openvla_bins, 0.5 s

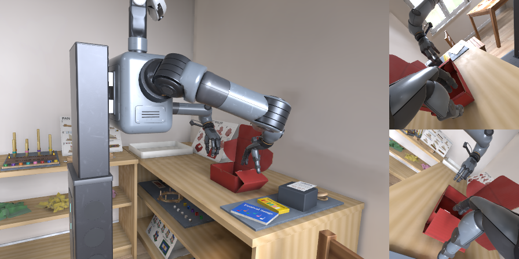R 260 169 1201, -7 98 20, -35 -21 91, 96, tips 17 -12 122, 29 104 124, 6 106 125, -13 40 67. L 89 125 1444, -4 99 12, -50 -13 86, 42, tips 17 -19 123, 26 -77 125, 6 -77 124, -13 -40 66. Base. Camera 1216, 3 -99 -13

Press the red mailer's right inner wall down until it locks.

138 146 122 210 107 160 223 128 135 130 127 125 129 128 125 129 128 128 126 147 173 123 127 137 129 79 128 125 128 127 132 128 128 131 128 128 128 129 128 128 128
